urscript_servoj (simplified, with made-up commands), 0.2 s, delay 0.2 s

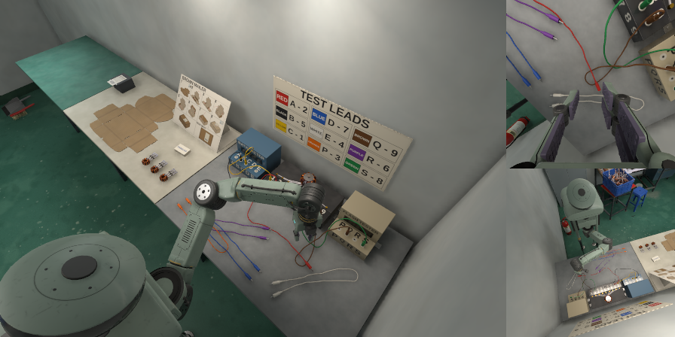R joints -26 114 73 88 -114 -107 55, 684 -191 196, 0 0 -100, 83 -56 0, 36. Torso joints 600. Base. Camera 262 -396 1122, 44 46 -77, 69 -73 -4
servoj([-0.4605, 1.9880, 1.2667, 1.5363, -1.9966, -1.8676, 0.9648])
rq_move(179)
set_torso([0.600])
set_base([0.000, 0.000, 0.0000])

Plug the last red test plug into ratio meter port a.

servoj([-0.3728, 1.9182, 1.4051, 1.6261, -1.9313, -1.7038, 0.5852])
set_base([0.000, 0.000, -0.0001])
